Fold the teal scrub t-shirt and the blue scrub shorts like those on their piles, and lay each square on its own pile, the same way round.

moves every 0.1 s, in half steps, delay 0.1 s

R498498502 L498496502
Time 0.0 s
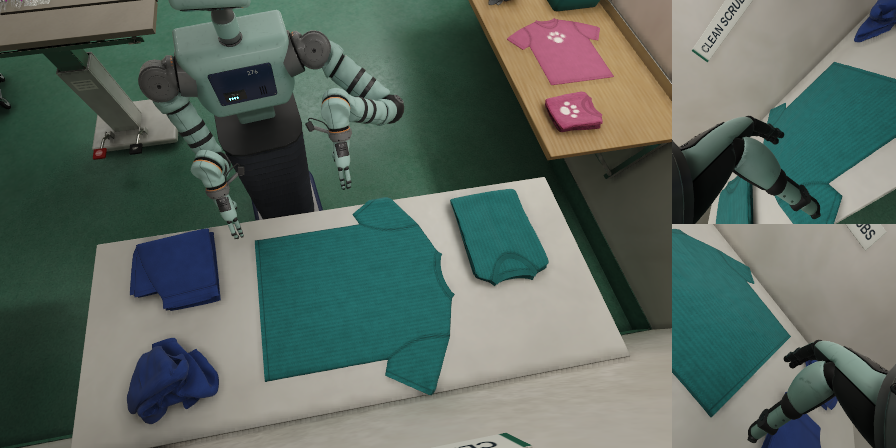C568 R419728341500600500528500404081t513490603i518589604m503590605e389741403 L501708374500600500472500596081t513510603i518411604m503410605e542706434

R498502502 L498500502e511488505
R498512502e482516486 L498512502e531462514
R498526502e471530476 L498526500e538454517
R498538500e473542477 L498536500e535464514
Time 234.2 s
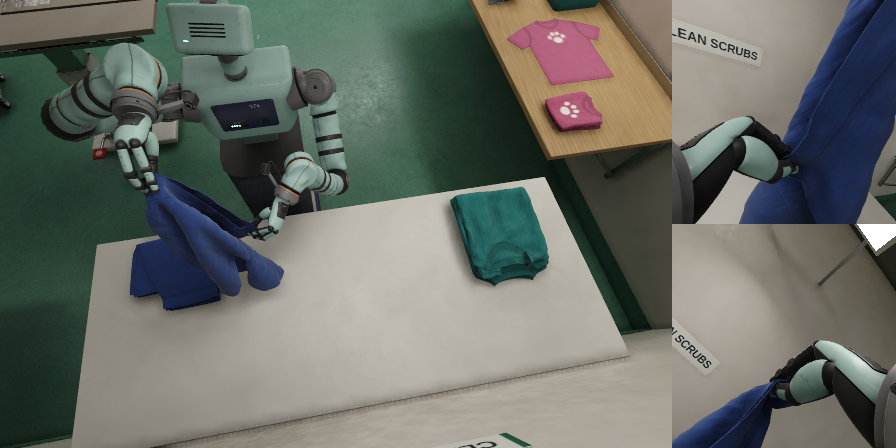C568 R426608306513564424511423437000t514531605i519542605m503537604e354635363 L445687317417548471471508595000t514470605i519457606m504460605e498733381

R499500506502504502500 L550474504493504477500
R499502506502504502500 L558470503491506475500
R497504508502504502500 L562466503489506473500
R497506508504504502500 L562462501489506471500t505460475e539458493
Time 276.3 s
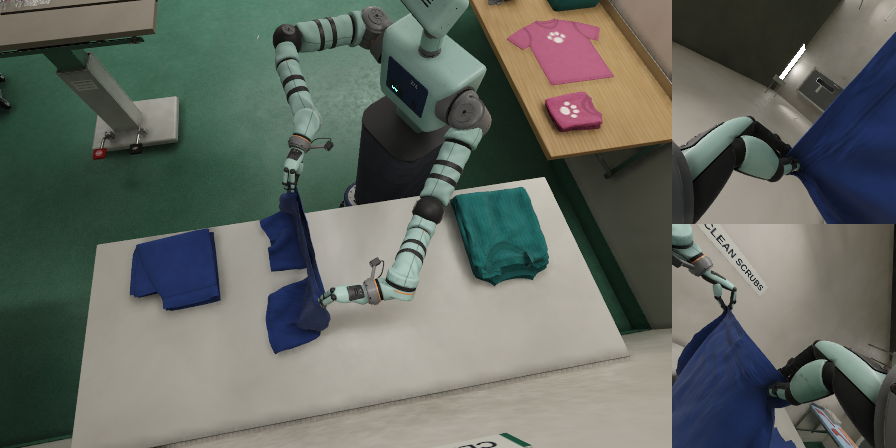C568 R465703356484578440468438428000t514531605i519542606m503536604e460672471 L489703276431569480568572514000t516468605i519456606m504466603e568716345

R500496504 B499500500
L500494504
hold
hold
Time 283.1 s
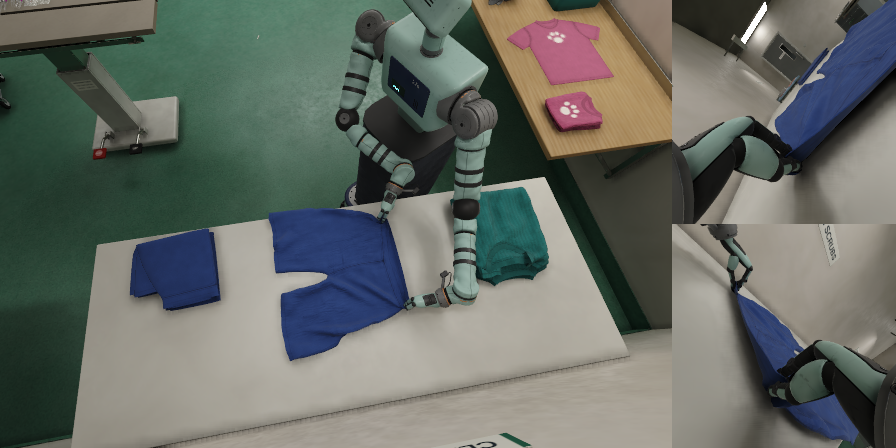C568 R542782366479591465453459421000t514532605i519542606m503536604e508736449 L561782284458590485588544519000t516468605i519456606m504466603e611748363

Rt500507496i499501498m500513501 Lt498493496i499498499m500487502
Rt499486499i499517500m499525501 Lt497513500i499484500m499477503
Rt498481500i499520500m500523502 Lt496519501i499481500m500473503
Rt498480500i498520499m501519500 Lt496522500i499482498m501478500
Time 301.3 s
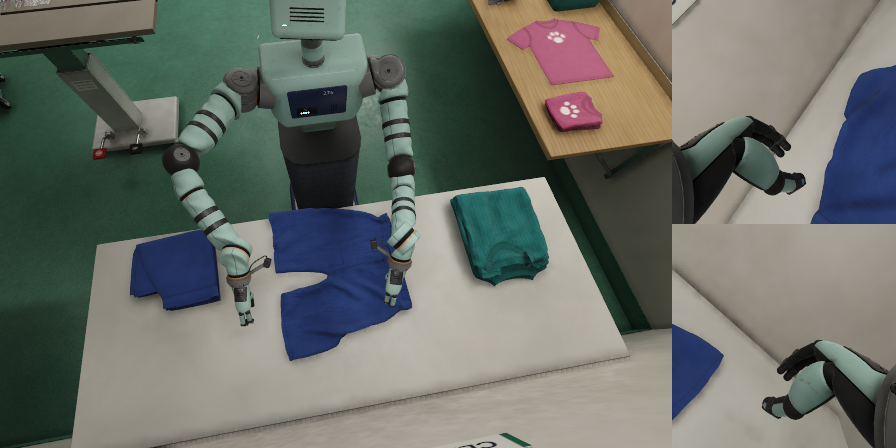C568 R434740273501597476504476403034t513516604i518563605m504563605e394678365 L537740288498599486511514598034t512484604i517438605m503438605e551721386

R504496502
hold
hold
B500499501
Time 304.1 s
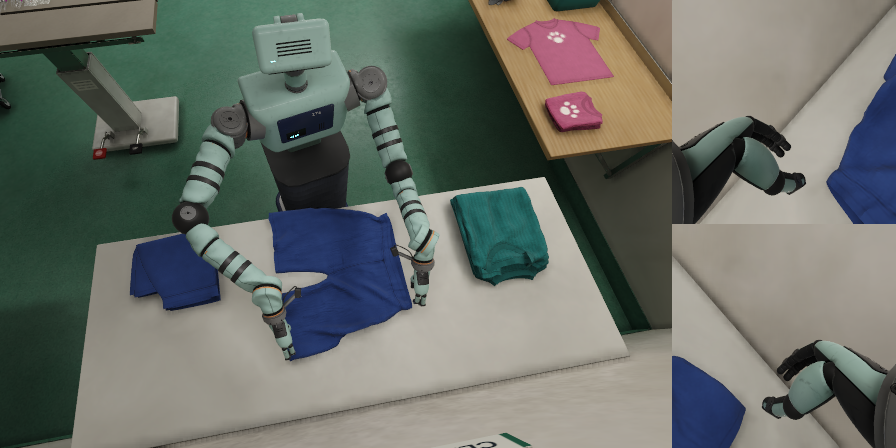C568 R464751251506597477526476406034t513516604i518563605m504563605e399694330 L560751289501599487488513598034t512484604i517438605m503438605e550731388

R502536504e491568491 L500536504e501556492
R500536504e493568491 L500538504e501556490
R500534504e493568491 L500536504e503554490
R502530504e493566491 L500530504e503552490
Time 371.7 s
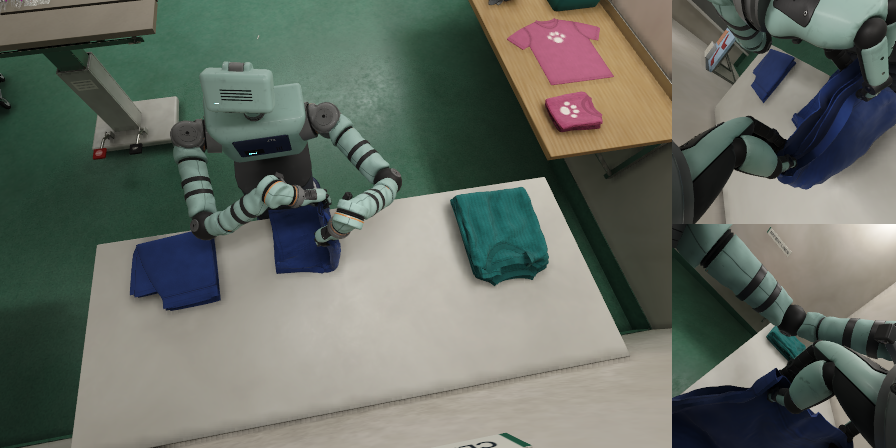C568 R487727356524597505596476515001t512526604i518540605m503541607e394729339 L493728325524597505595476521000t514462603i518450605m505452604e538721375

R513496508 L515496508 B500491499
R513496506 L513496506 B500491500
R514496504 L514496504 B500492500
R509496505 L512496503 B500493500
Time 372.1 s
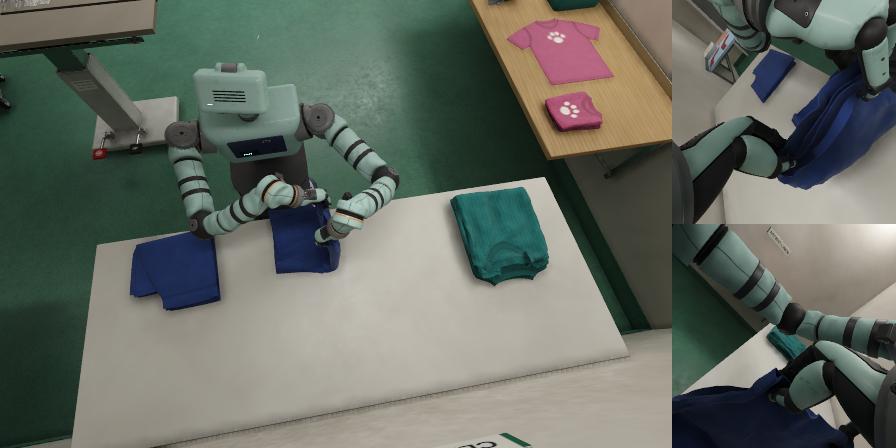C568 R487727356524597505596476515001t512526604i518540605m503541607e394728339 L493728325524597504595476521000t514462603i518450605m505452604e536721376

R509496505 L511498505 B500494500
R509496505 L509496505 B500494500
R507496505 L507496505 B500495500
R504496502 L504496502 B500496500
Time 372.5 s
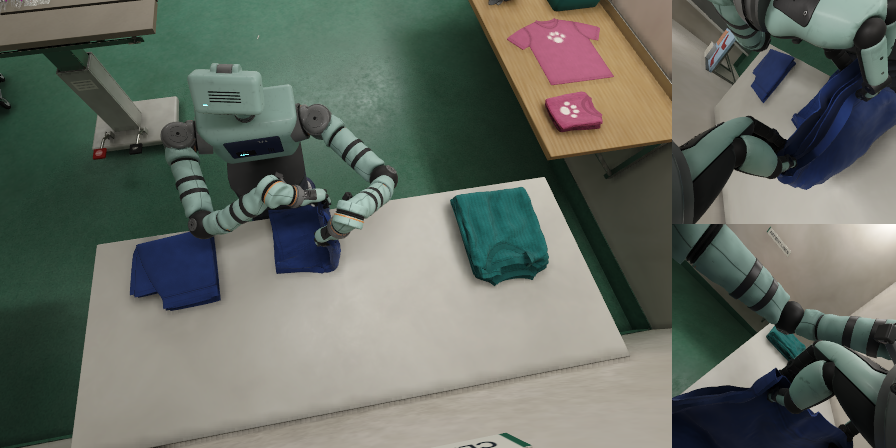C568 R487727356524597505596476514001t512526604i518540605m503541607e393728339 L493728325524597504595476521000t514462603i518450605m505452604e535721377

R504496502 L504496502 B500496500
hold
R500496504 L500496504 B500498500
hold
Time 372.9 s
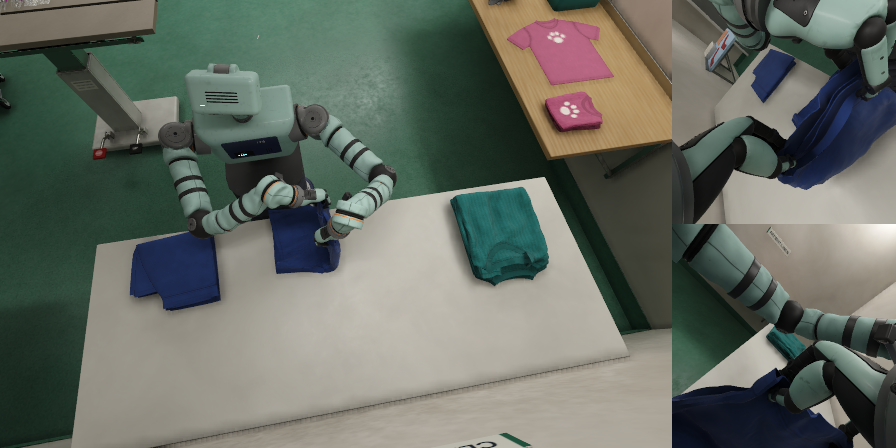C568 R487727356524597505596476514001t512526604i518540605m503541607e393727339 L493728325524597504595475521000t514462603i518450605m505452604e534721377

hold
L498496502
hold
R498498502
hold
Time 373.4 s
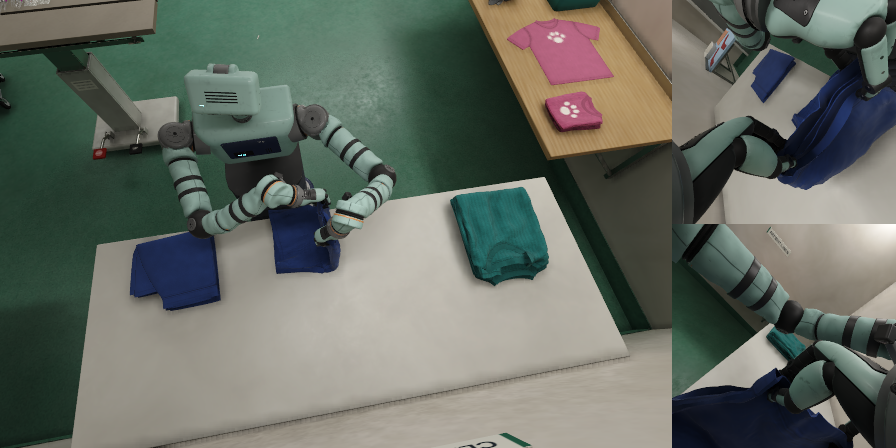C568 R487727356524597505596476514001t512526604i518540605m503541607e393727339 L493728325524597505595475521000t514462603i518450605m505452604e534721377

R498496502
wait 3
R488502501500500498500 L488502501500500498500
R476508497500500496500 L478506499500500496500e491500491
R466512494500500496500 L470510496500500496500e489496489
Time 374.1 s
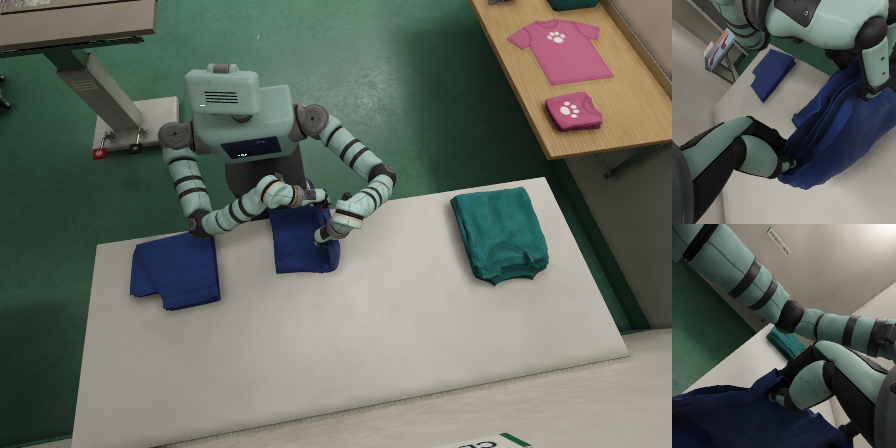C568 R486727356524597505596475514001t512526604i518540605m503541607e392728339 L492728325525597505594475521000t514462603i518450605m505452604e534721377

R461516493501500494500 L464514494501500494500
R457520493501500494500 L459520493501500494500
R455522493501500494500 L455522493501500494500
R453524492501500492500 L455524493501500492500
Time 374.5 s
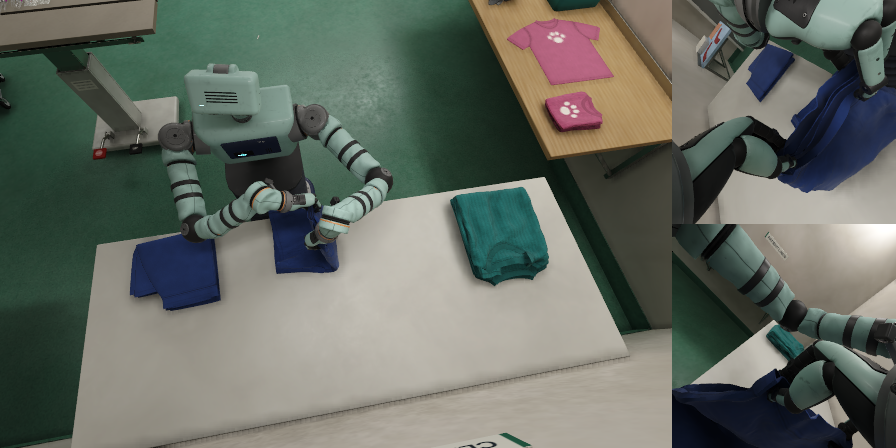C568 R478732354528596505595471514001t512526604i518540605m503541607e383735338 L485732324529596506593471521000t514462603i518450605m505452604e531721374

R453526490501500492500 L454524494501500492500
R453528492503500494500 L454526494501500492500
R455526493503498494500 L457526493499500494500
R455526493501498494500e455548519 L457526493499500494500
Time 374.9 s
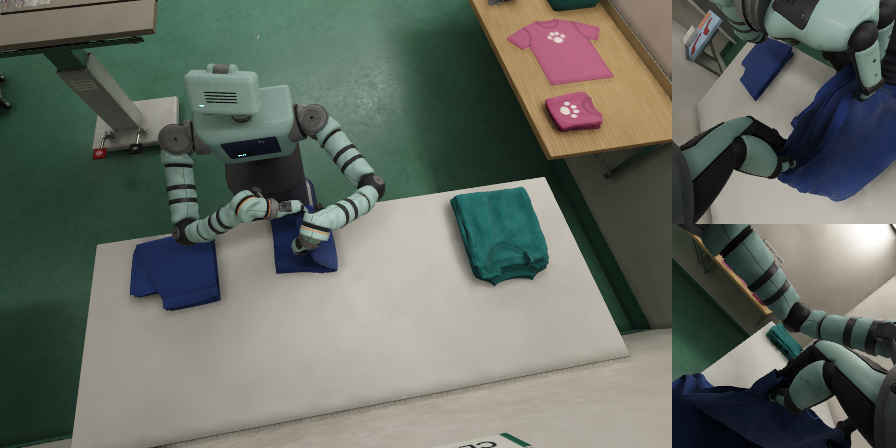C568 R468738352534594506593466514001t512526604i518540605m503541607e372745339 L476739322535594507591465520000t514462603i518450605m505452604e524723369

R457530493501500494500 L457528493501498492500
R457530491501500494500 L459528493501498492500e460520479
R457530491501500494500 L459528493499500492500
R457530493503500494500 L459528493499500492500
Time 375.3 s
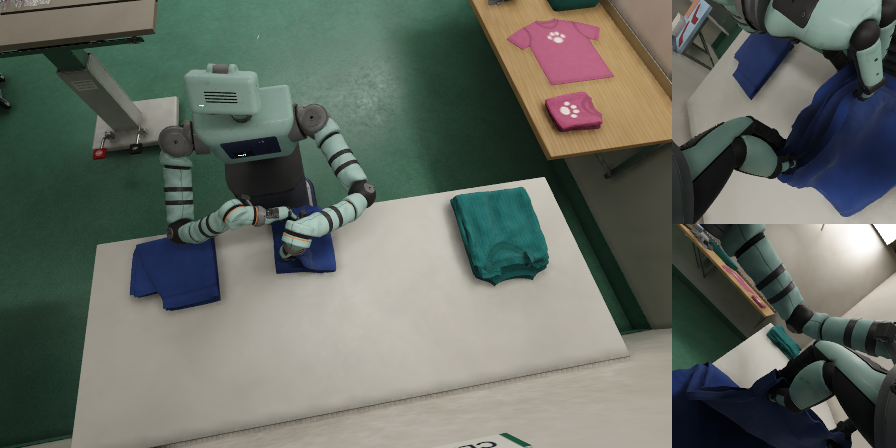C568 R458746349539592507591460514001t512527604i518540605m503541607e359757345 L465747319540591508589459521000t514462603i519450605m505452604e515727363

R459530493503500494500 L458530495501498494500
R459532493501500494500 L458530495501498494500
R461532493501500494500 L461532493499500492500
R461532493501500494500 L461532493499500492500
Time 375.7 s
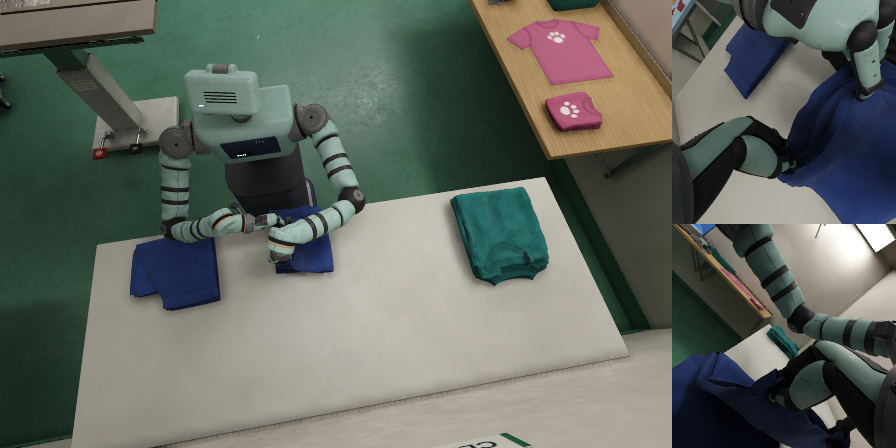C568 R450753347543590508589456513001t512527604i518540605m503541607e351763350 L457753318545589509586454522000t514462603i519450605m505452604e509729361

R500498502500500500500 L500496502500500500500
hold
Ri495473482 Lm500510495
hold
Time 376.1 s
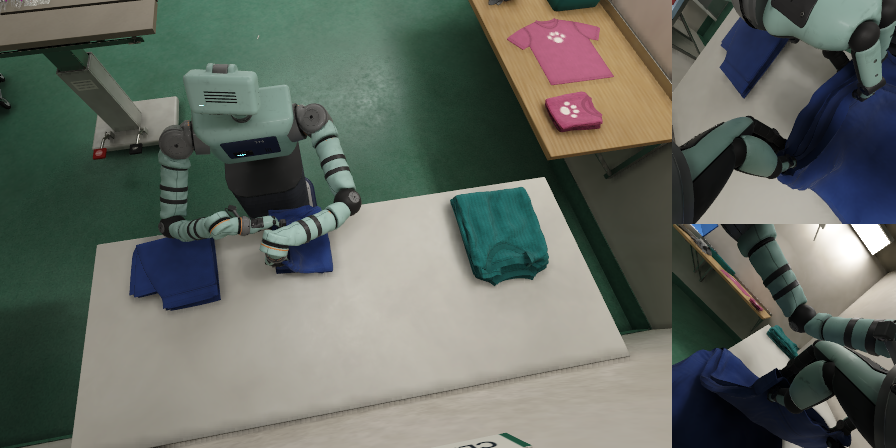C568 R448755347544589508588455513001t512527604i518540605m503541607e348765352 L455755317546588509585453522000t514462603i519450605m505452604e507730360

hold
hold
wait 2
R500496502e485478488
Re463444469
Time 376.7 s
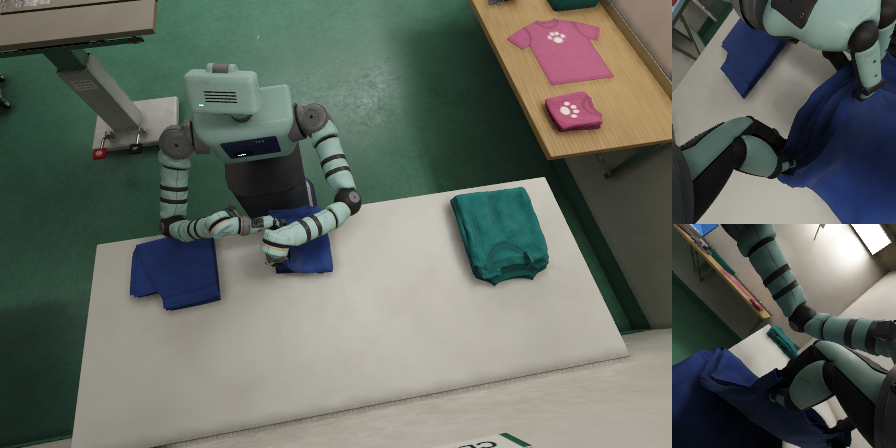C568 R448755347544589508588455513001t512527604i518540605m503541607e348765352 L455755317547588509585453522000t514462603i519450605m505452604e507730360

Re452422462
Re458412465
Re465408470 L500496504
Re475408475
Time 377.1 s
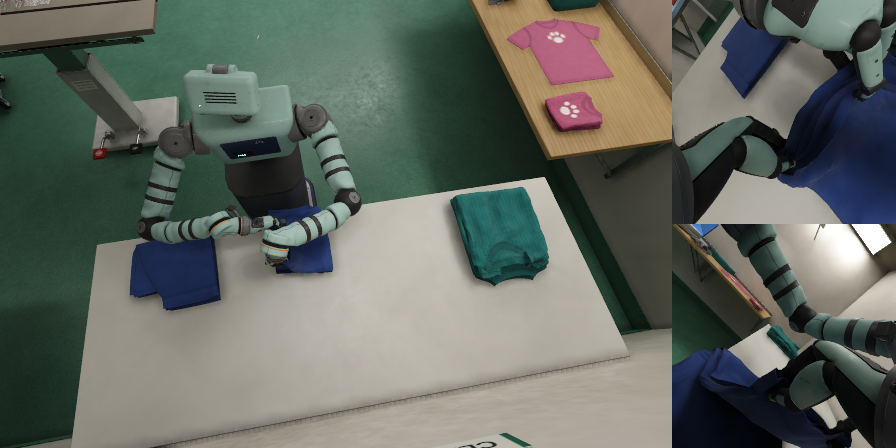C568 R448755347544589508588455513001t512527604i518540605m503541607e338744343 L455755317547588509585453522000t514462603i519450605m505452604e507730360

Re484418480
R500496502
hold
hold
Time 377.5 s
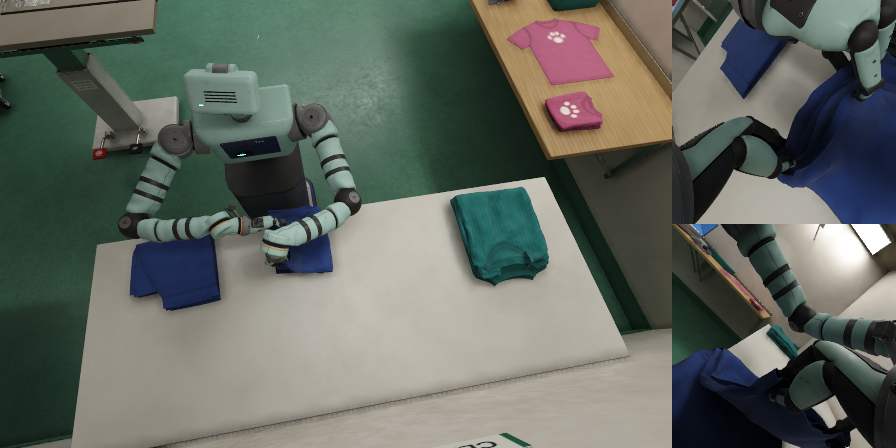C568 R448755347544589508588455513001t512527604i518540605m503541607e336733341 L455755317547588509585453522000t514462603i519450605m505452604e507730360

hold
R494502501 L496502502
R488506501500500498500 L490506501500500498500
R484510500 L482510498500500496500
R478514499500500498500 L476514497498500496500
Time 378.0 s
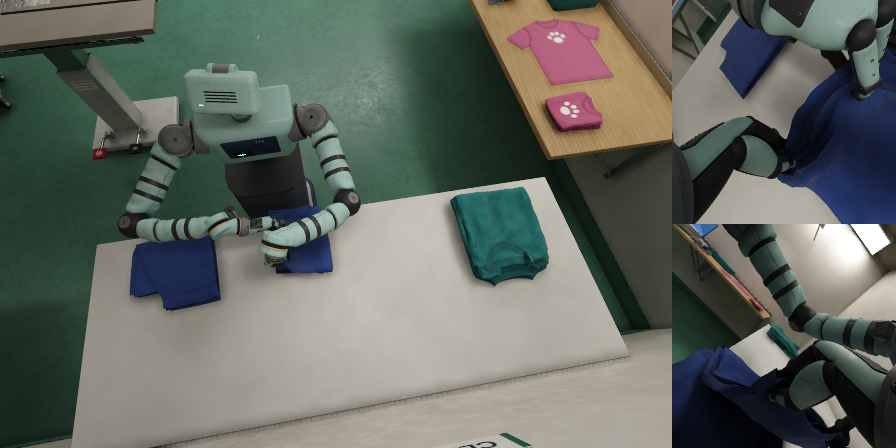C568 R446756346545589508588454513001t512527604i518540605m503541607e333735342 L454756317547588509585452521000t514462603i519450605m505452604e504730359

R474518497500500498500 L474518497498498496500
R472520497500500498500 L474518497500498496500
R472522497500500496500 L472520497500500496500
R472520497 L472520497498500496500
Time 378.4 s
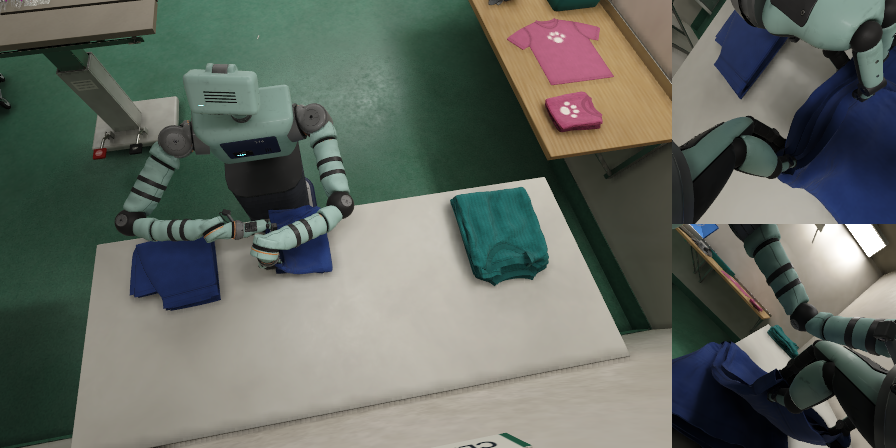C568 R441760345546588509587453513001t512527604i518540605m503541607e328737345 L449760315550586510583449522000t514462603i519450605m505452604e500732358

R476518497500500498500 L476518497498500496500
R478516499 L478514497500500496500e468514496
R482512500500500498500 L482510500
R488510501 L488508501498500498500m499510495
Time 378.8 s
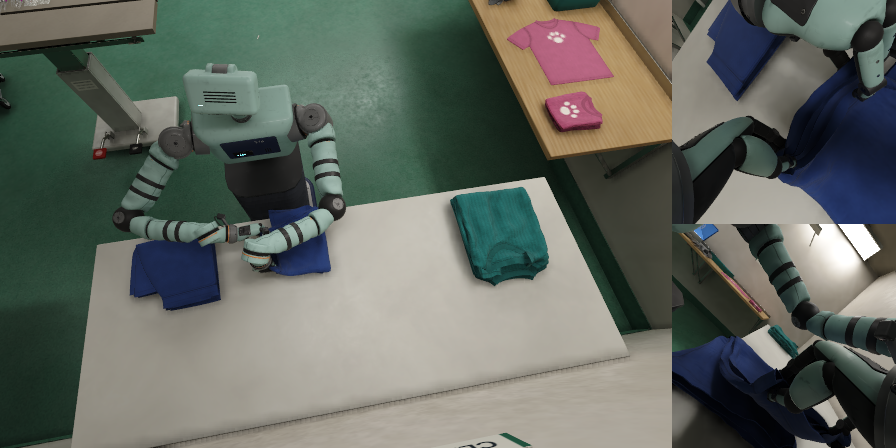C568 R435765344548587509586451512001t512527604i518540605m503541607e323741350 L443765314553584510581446522000t514462603i519450605m505452604e493734357

L496502502
R500498502 L500498502500500500500
hold
hold
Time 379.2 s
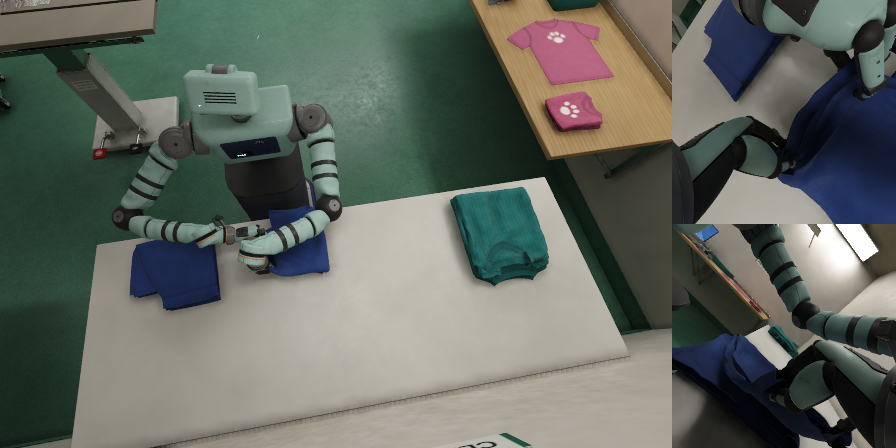C568 R433766344549587509586450512001t512527604i518540605m503541607e322743351 L441767314554584510581445522000t514462603i519450605m503453604e491735357

R498500502 L496502502i498524487
R492506501500500498500 L492506501500500498500
R488510499 L488510501500498496500
R484514498 L484512498499498494500
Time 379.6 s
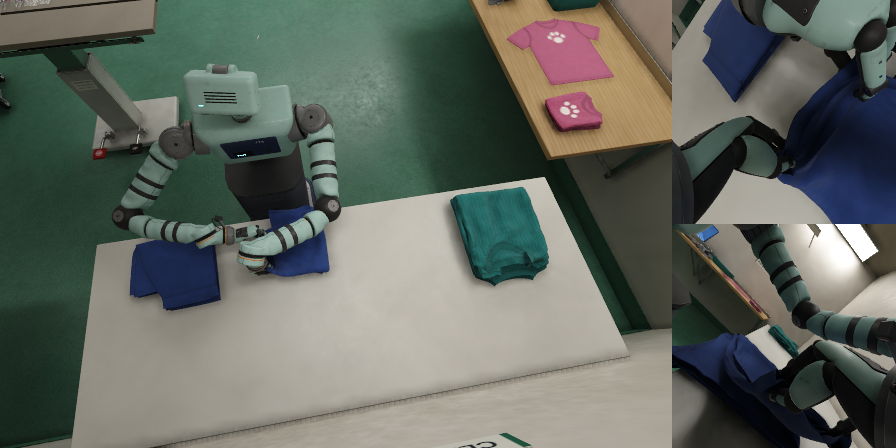C568 R432767343550586509585450512001t512527604i518540605m503541607e321743352 L440768313554583510581445522000t513462603i518450605m503453604e490735357

R482516498500500498500 L482514498499500494500
R480516498 L482516498499500494500
R482516498500500498500e490510515 L482516498501500494500
R484514498 L484514498500500496500
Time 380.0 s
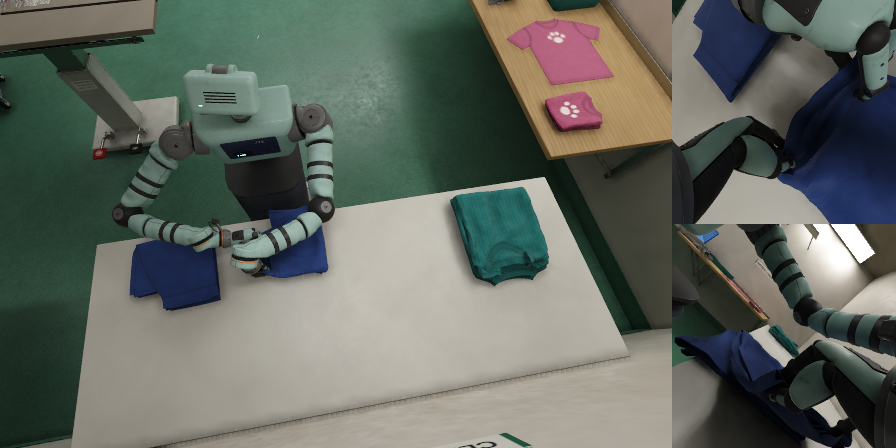C568 R428771342551586510585448512001t512527604i518540605m503541607e318746356 L436772312558581511578441523000t513462603i518450605m503453604e484736356

R488510501500500498500 L488510501498498498500
R492508501 L492506501498498498500
L496502502
R500498502
